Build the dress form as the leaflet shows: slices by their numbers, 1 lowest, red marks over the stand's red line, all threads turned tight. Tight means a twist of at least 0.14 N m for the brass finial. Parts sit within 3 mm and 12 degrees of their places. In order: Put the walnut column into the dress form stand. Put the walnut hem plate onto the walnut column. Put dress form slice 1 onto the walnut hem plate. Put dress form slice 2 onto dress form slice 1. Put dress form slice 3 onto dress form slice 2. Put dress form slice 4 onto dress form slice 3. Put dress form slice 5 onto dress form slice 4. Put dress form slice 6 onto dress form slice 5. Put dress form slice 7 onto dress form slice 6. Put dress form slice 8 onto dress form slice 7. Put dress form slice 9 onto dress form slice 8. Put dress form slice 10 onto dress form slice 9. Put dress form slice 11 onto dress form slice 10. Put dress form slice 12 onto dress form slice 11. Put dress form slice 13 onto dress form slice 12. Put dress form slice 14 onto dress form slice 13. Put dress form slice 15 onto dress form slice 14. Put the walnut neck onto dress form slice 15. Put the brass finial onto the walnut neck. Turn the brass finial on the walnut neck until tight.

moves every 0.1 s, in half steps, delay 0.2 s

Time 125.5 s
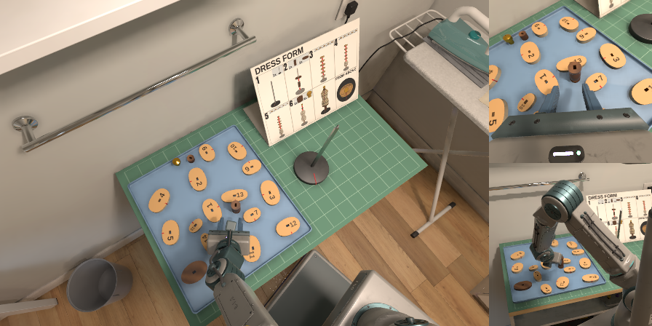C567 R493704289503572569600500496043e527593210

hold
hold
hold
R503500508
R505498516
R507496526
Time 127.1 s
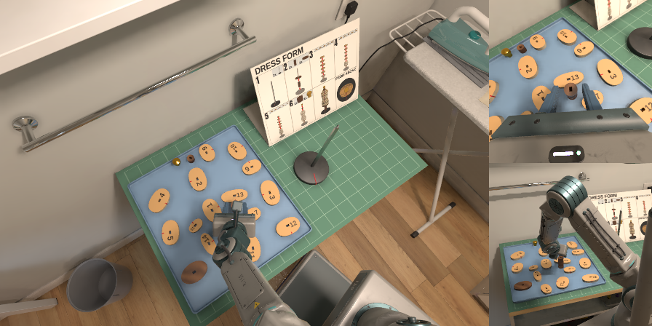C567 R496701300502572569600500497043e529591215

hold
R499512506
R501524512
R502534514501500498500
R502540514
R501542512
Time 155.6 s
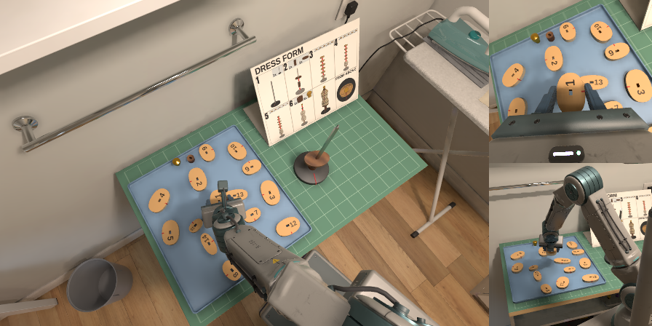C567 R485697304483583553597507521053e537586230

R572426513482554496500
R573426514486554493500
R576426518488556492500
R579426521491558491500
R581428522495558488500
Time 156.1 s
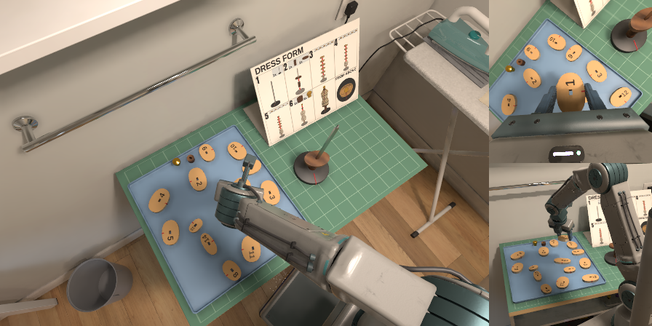C567 R503677307508590542596504474053e554578235

R581430522497556487500
R581430522501556485500
R581430525504558484500
R582432528509558482500
R581434529512556479500
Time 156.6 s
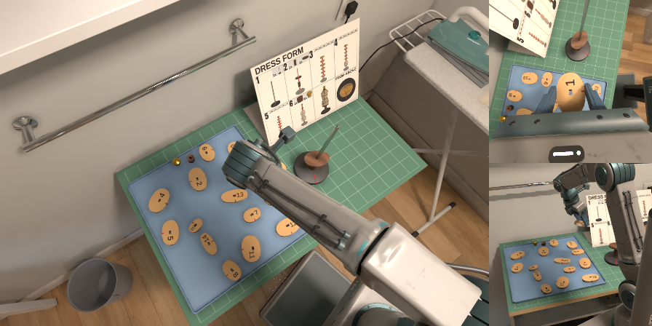C567 R527656313538589526566493425053e559576236

R576442527514550480500
R567450527514544480500
R556462526513536482500
R544474524512530486500
R531484518508522488500
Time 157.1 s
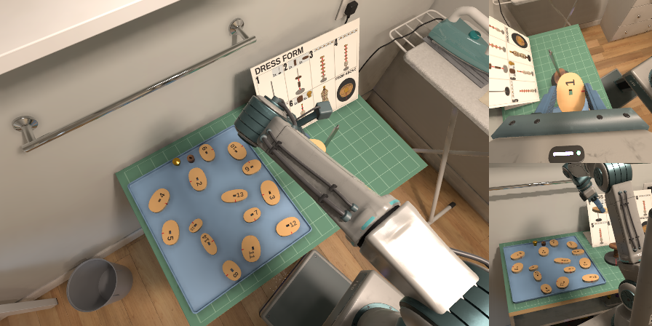C567 R544642319560579515530496405053e558578239

R519492512506512492500
R510498507504506496500
R504500502
hold
hold
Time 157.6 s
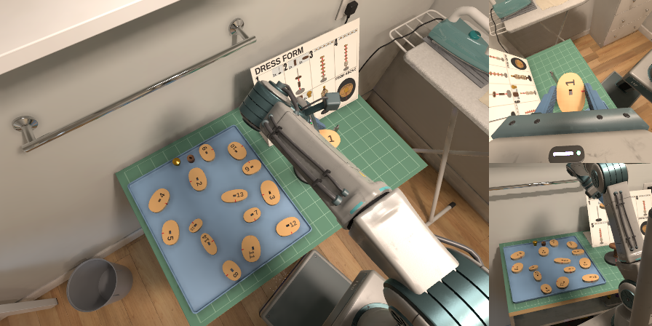C567 R550639323567573510515500401053e555580243

R504500504
R512500513
R521500524
R530502530
R535504538
R537504538
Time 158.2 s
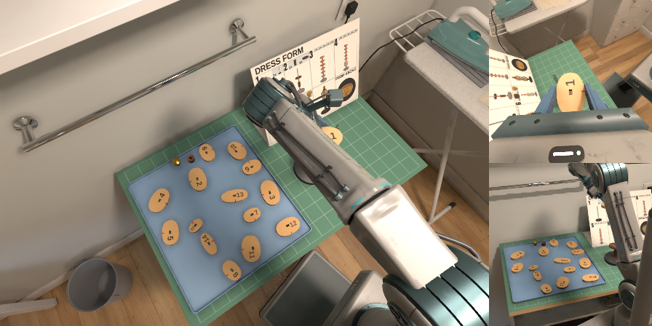C567 R553639325567573510515500401053e555581244

R537506538500498500500
R532508534
R525510526
R516512517
R507514508
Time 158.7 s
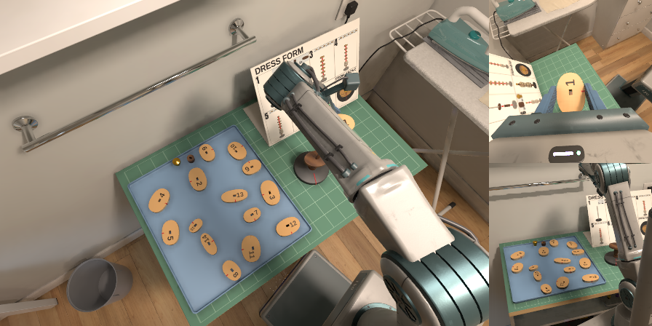C567 R562640335567573511516500401053e556583249

R501516503
R500518500
R501518498
R501512498
hold
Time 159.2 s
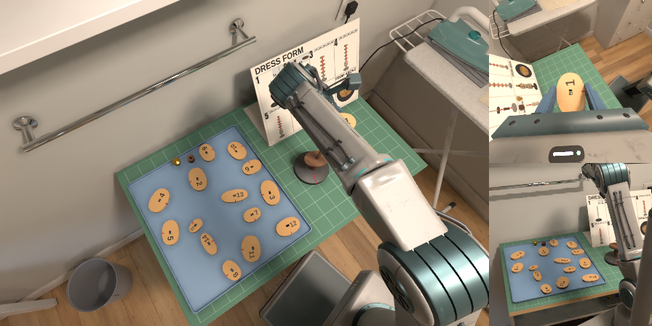C567 R564644338567573511516500401053e556584251

hold
hold
R500506500
R499516502e489504499
R499528502
R498538499
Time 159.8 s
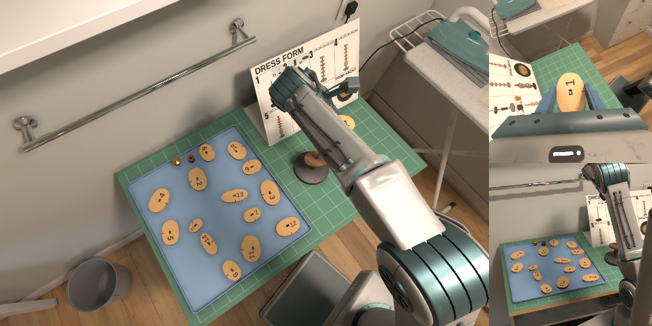C567 R564646337567573511516500401053e556584251

R500552500
R500566500
R500584500
R500598500
R500604500
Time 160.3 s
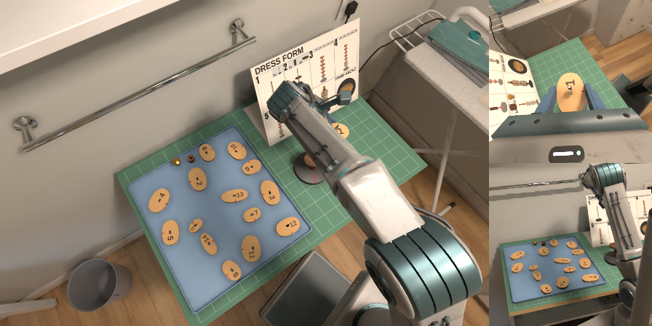C567 R564658338567573511516500401053e552586253

R498604499
R498598499
R498588499
R500564500
R500544500
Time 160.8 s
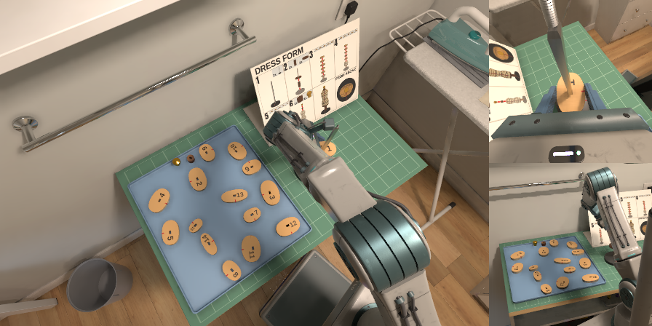C567 R564685338568573511516500401053e545595260

R500526500
R500516500
R500508500
hold
hold
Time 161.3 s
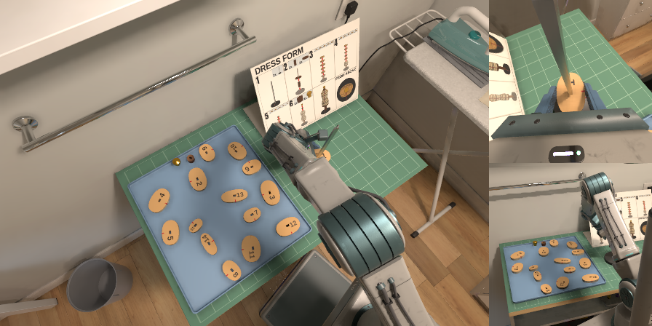C567 R564696338567573511516500401053e542600264

R500502500499500502517
hold
hold
hold
hold
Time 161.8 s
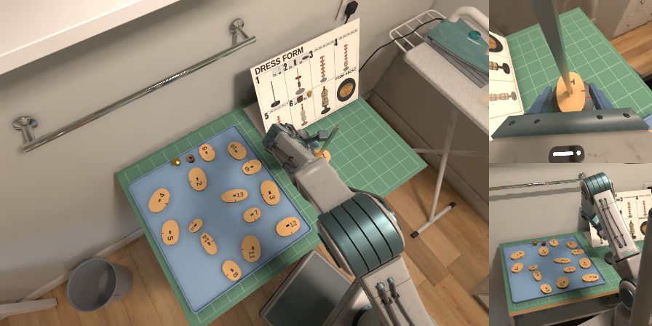C567 R564697338567573511516500401070e542600264

hold
R486486497
R470470494
R450454493500492504500
R436446493499482511500
R423444493504470520500
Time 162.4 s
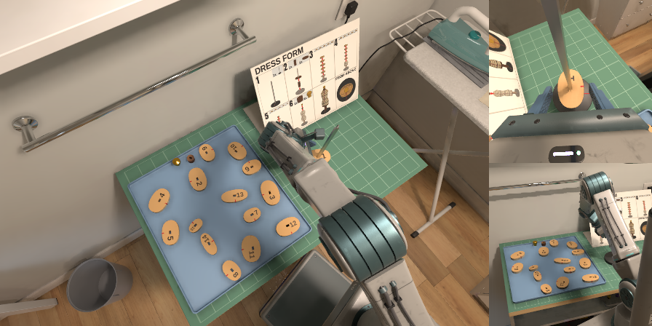C567 R560692337567574511517500401070e542599263

R418448495508458524500
R414454493514452525500
R413460495517452524500
R411464494520450523500
R411468494522450518500
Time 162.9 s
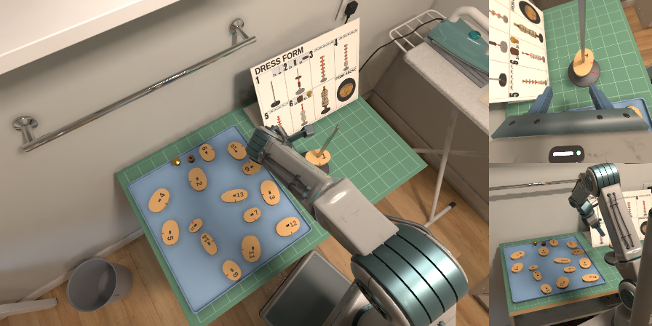C567 R539679335543582537548513413070e549587250

R411476491524450514500
R406482491524450510500
R407492489524452505500
R408500488525454499500
R406512487521454493500
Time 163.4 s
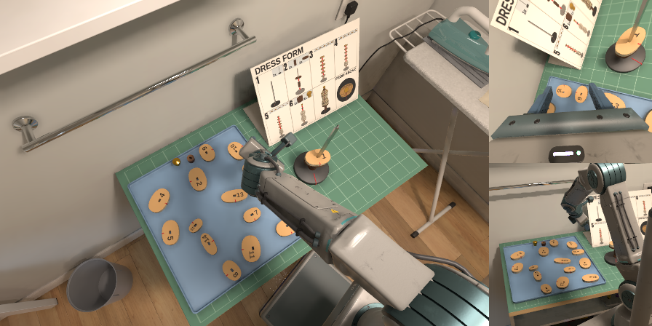C567 R514672334508575565578536449070e553579238

R407524485519456489500
R407538485514458485500e428538475
R406552482512458479500e423548480
R409564481510458476500e427552490
R417572483504460473500e434556503
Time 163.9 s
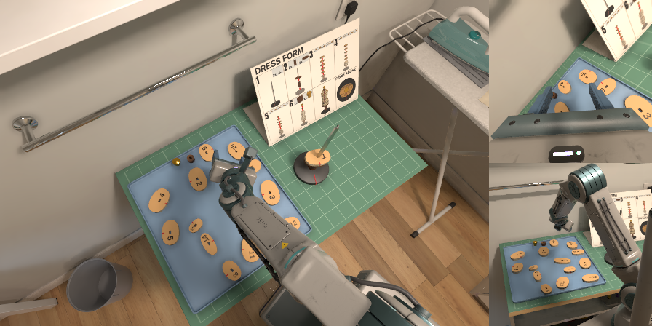C567 R489679330485564576594533491070e540585231

R422580486503462472500e437558509
R429584485503464472500
R446572487504468478500
R466554492505474485500
R482536496504484491500
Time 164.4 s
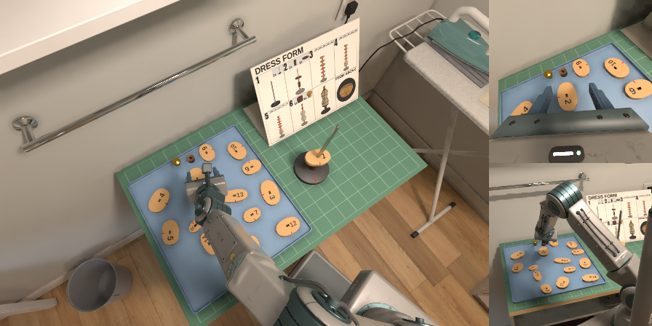C567 R468699326475566571596508526070e522600231

R490520502504490496500
R493510501504494497500
R498504499503496499500
R498502499
hold
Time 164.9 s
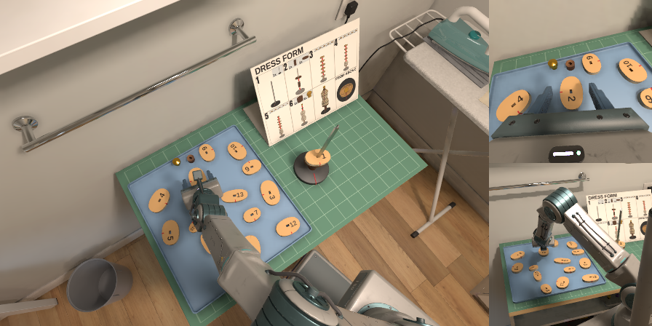C567 R464707325471565571593500538070e518606234

hold
hold
R499510506
R496520512
R495528515500502500500
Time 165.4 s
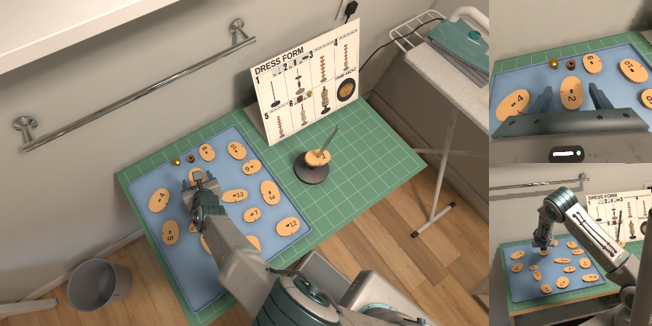C567 R464707325471564571592500539070e518606235

R495532515
R496532512
R498530508
R498522504
R499518502499500502500
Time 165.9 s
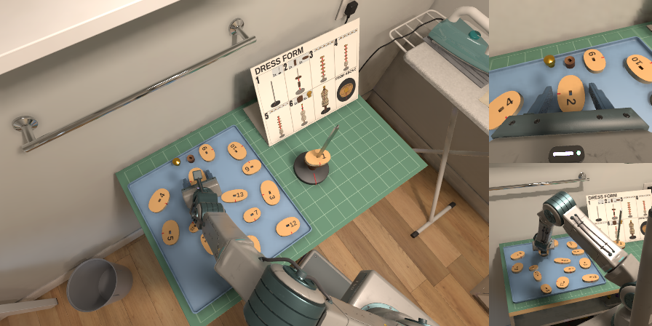C567 R463715329472564571593499538070e516612239

R502510501
hold
hold
hold
R500500500500500500460
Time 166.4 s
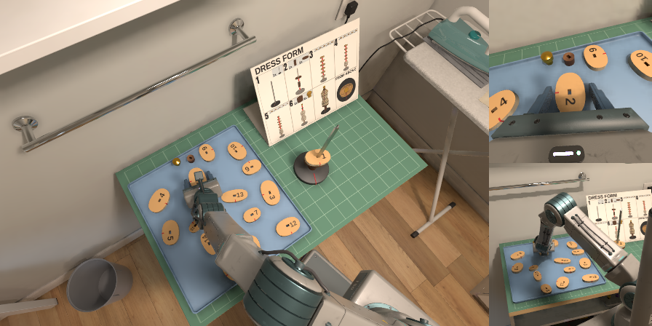C567 R462718329471564571593500538070e515614243

R500500500500500500460
R500500500500500500460
R500500500500500500490
R500500500500500500490
R500500500500500500490
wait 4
R500480500
R503456499500498500500e504478473
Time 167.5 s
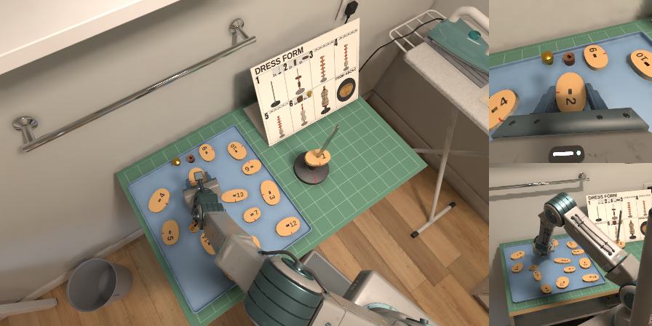C567 R462718329471564571593500538056e515614242

R515434496497490496500e527452478
R531424495493482492500e553430497
R555418498491478491500e581414516
R569416496491476491500
R577416494492474494500
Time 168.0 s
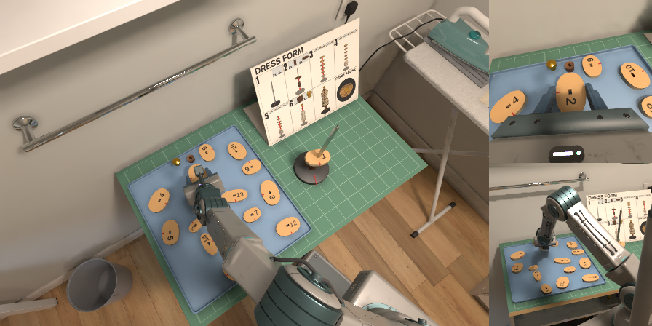C567 R465706328468567567590499544056e521604239

R582418492492474494500
R581424494492476494500
R577430494494476495500
R574438495495478497500
R573442496495480497500
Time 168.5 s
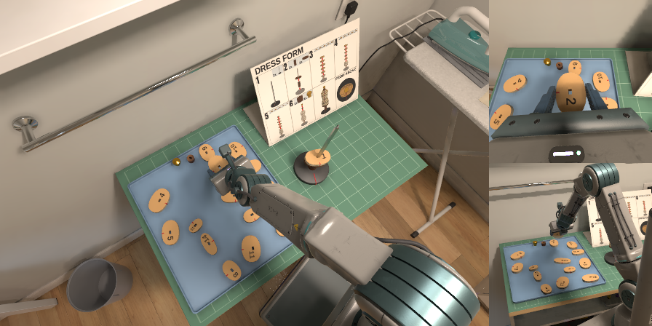C567 R486684326459574554577497563056e551583243

R572446495495480497500
R572446494496478498500
R581444494496476500500
R589442495496474500500
R594442495496472500500
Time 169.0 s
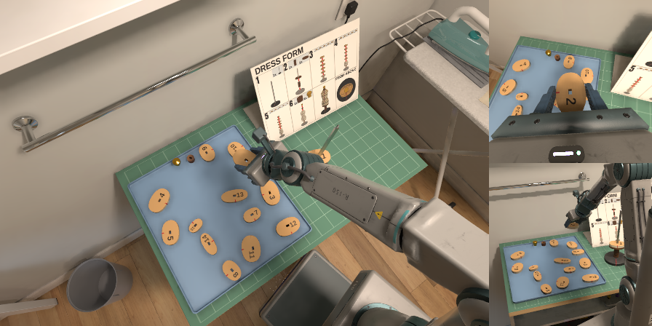C567 R505669325452577542564498577056e574573240

R598444495497472501500
R603446495496470503500
R606450495497468505500
R607456495497468505500
R608460498499468506500
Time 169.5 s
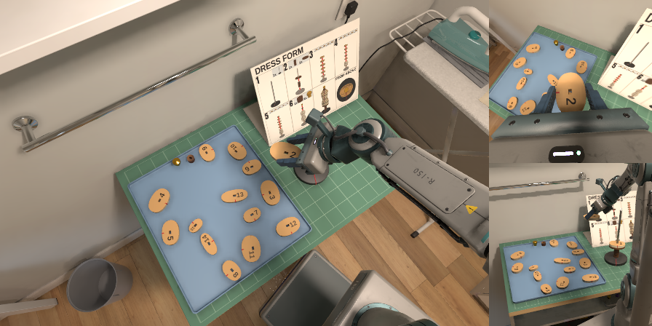C567 R531653322442577526542501591056e586570232

R610464499501466507500
R610468499500466509500
R602474502499466511500
R591480505500468513500
R574486508502470514500
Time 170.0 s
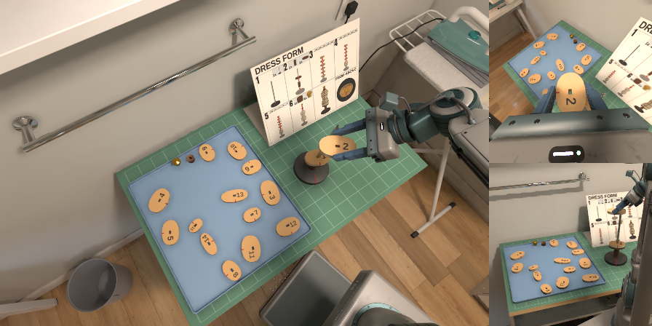C567 R559643321432573507513502599056e592570235

R553490511503474513500
R526494511502480510500
R506498510501488507500
R499498506501494503500
hold
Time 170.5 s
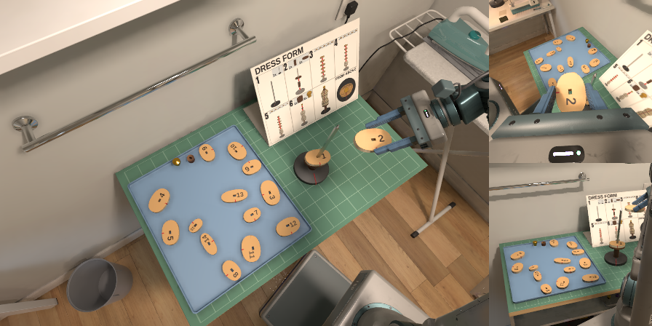C567 R576639323425565490487500599056e598575248

hold
hold
R493500505
R485500513
R476502521
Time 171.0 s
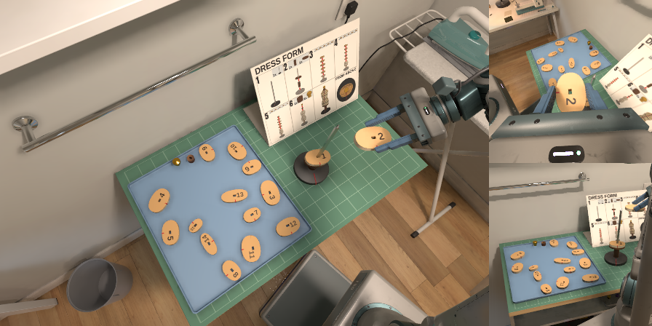C567 R576638324425565488485500599056e598576250

R468502529
R461504534
R458504535
R461506534
R467508530
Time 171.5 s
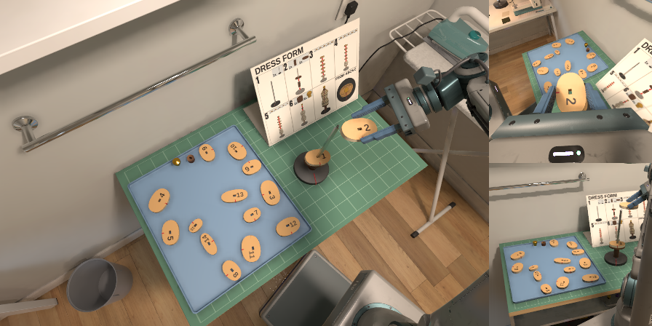C567 R568639331425565488484500599056e597578254

R473512522499500502500
R481512515
R491516509e506506510
R496516503
R503518499
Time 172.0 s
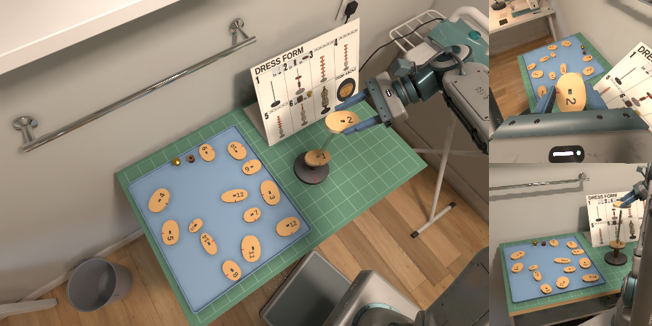C567 R561642337424564488484500599056e595581261

R501518498
hold
R500504500
hold
hold
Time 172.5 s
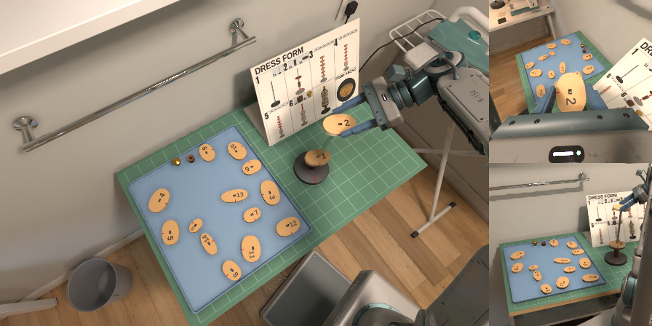C567 R561646337424564488484500599056e596582262

R499508502
R497516501
R498528499
R500536500
R500550500
R500566500
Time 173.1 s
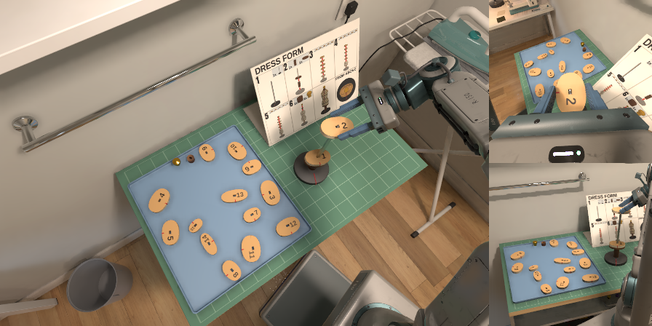C567 R561650337424564488484500599056e596582263

R500584500
R502598501
R500604500
R501602498
R501590498
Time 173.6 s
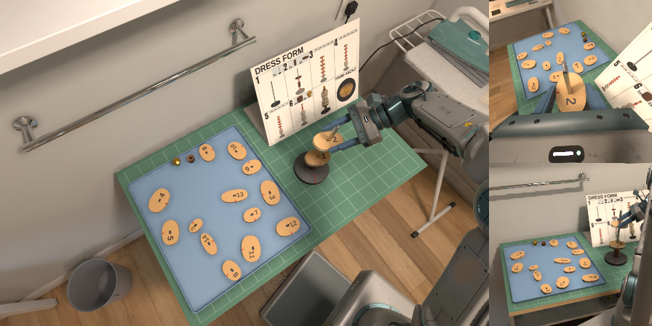C567 R561671337424564487484501599056e596587270

R500574500
R500554500
R500536500
R500520500
R500512500
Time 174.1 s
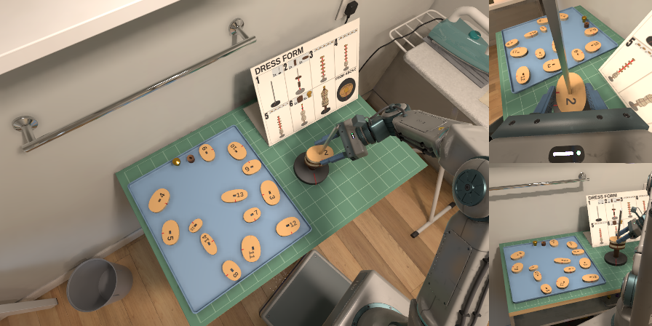C567 R561691337424564487484501599056e598595279

hold
R500502500
hold
hold
R500500500500500500517
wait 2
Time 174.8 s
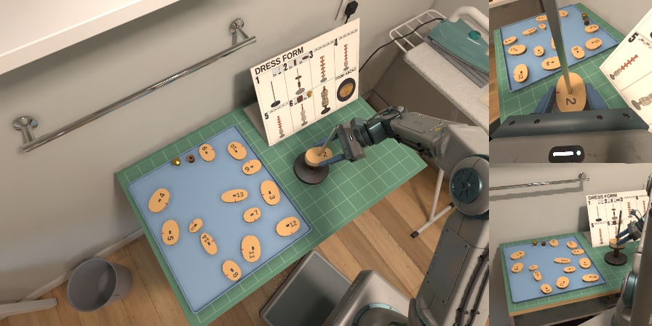C567 R561694337424564487484500599056e598597280

hold
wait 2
R515486501500500500528
R530468502
R547452492502500496500
R552444472504498491500
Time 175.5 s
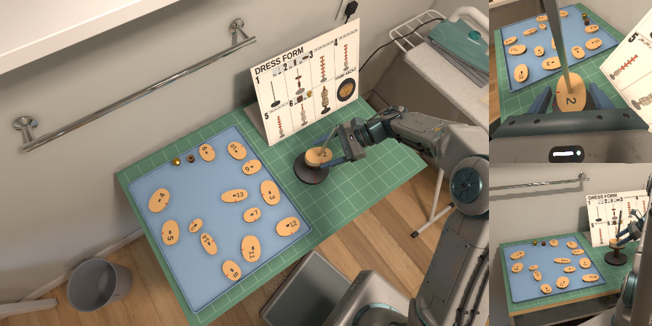C567 R562693337424564487484501599075e598597280

R539446435504496487500
R523456404504496484500
R504468388504496482500
R494478383504496482500
R478488384505494480500
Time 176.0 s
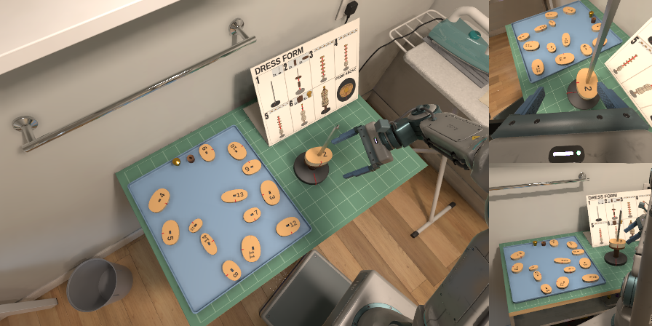C567 R572680325430571489483499598101e598584265

R459500390505492476500
R431520419504492473500
R411540454504492473500
R404554495504492475500
R404558526504492478500
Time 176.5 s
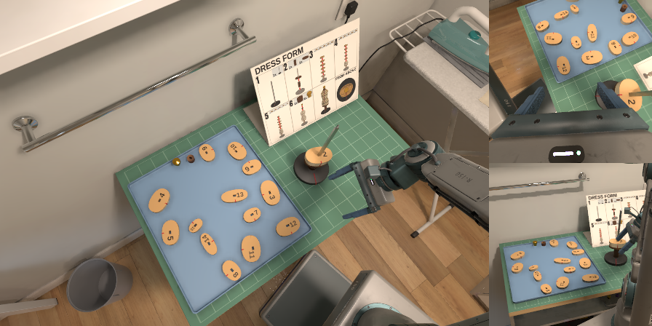C567 R564678297446584490477497597101e591571238

R406560549504494482500
R412562559504496484500
R423560560503496486500e448544577
R435554555504496488500e444546564
R449548548504498488500e435542546
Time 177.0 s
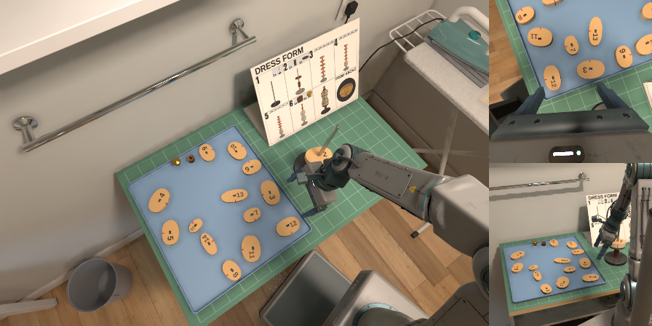C567 R539694304465593490471499596101e579577252

R461544539503498490500e431538530
R476534526504498493500e446530518
R488524514503498495500e467518508
R497512505e485508504
hold
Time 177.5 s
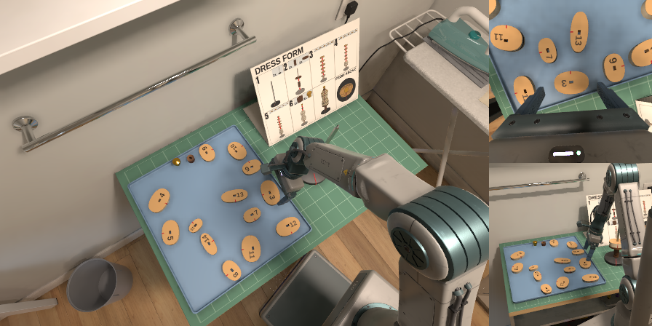C567 R526706315474596491468500595101e563588263

hold
hold
hold
R497508496
R496520494500502500500
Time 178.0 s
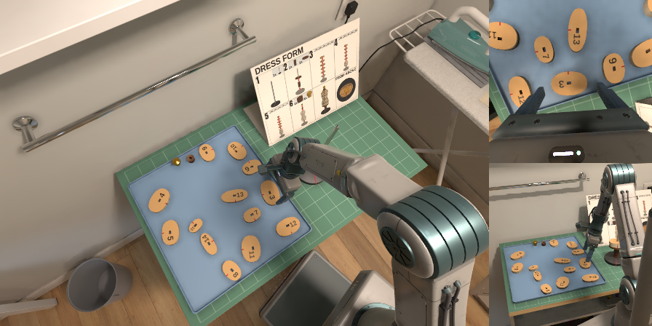C567 R526708316476597492467500595101e561589263

R495530493
R494536495
R496536496
R497534496
R498526499
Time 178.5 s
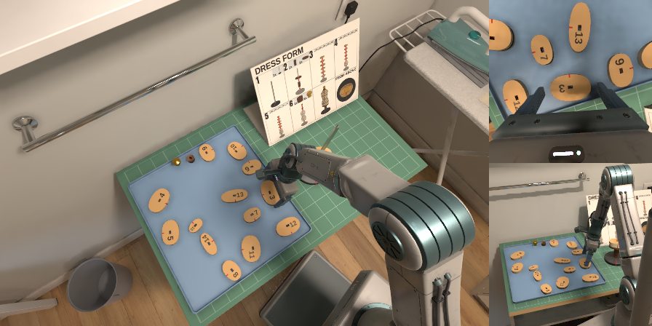C567 R524716315476597492468500595101e559592267

R500518500
R500508500
hold
hold
R500500500500502500460
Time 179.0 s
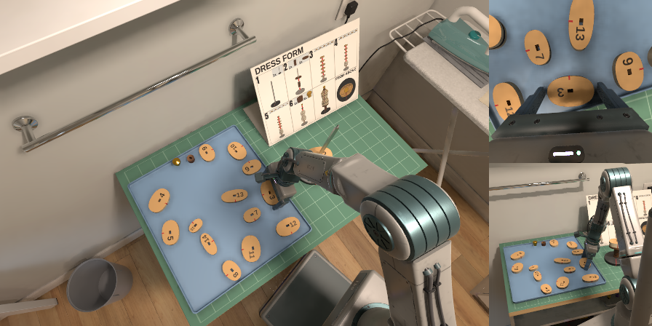C567 R524720315476597492468500595101e558594269

R500500500500502500460
R500500500500500500460
R500500500500500500490
R500500500500500500490
R500500500500500500490
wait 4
R500478500
R500458500500502500500
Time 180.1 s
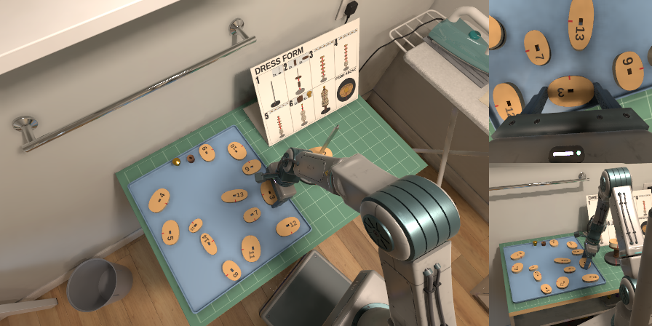C567 R524720315476597492469500595086e558594269

R500450500497518501500
R496458503494538499500
R492462507494552504500
R487464509496560507500
R487468509496562512500
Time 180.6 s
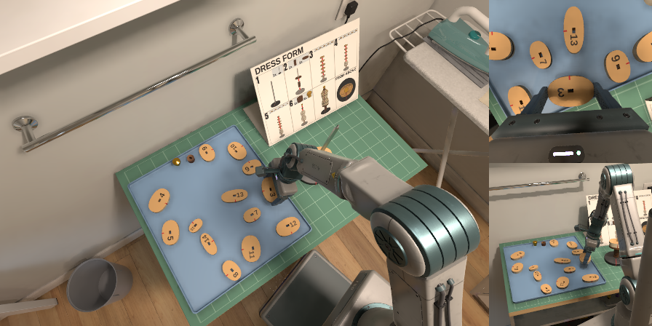C567 R524711315474596493483502598086e559589263

R483470512497562514500
R482474513498560517500
R481476511496560521500
R480478513493560523500
R482480513493558523500
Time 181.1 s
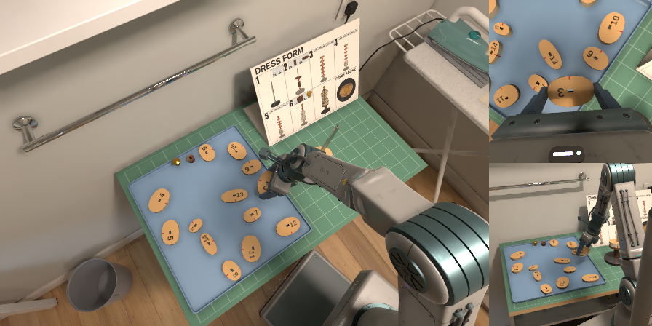C567 R520702318464593508538507592086e561584256

R480480513492556525500
R480482513489554526500
R482484513488552528500
R482486513486550529500
R481486511483550530500
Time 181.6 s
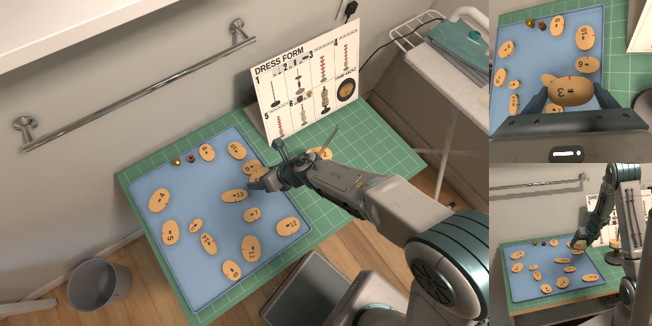C567 R515697321452584524576526559086e565581254

R481486511481550529500
R480488513480548530500
R480490513478548531500
R480494513473548531500
R481494511471548530500
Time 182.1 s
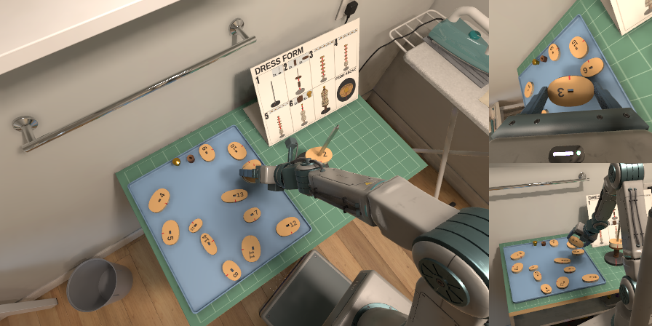C567 R510694324445575536583554514086e567581254

R481494511470546530500
R481496511467546530500
R481500511465544530500
R482502509464544527500
R482502509462544523500
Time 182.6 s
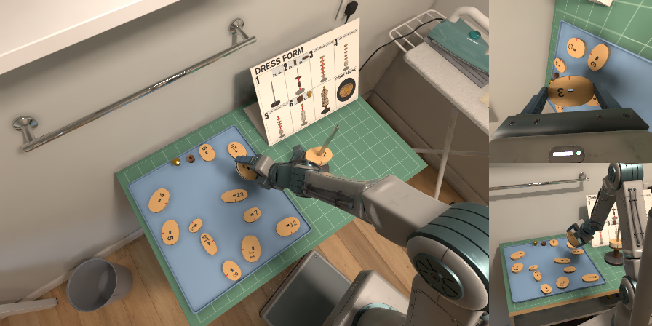C567 R504692327442570542559572463086e566582256

R480504508460542522500
R482506509460542522500
R485506508459542520500
R486508506458542517500
R485508508457542514500
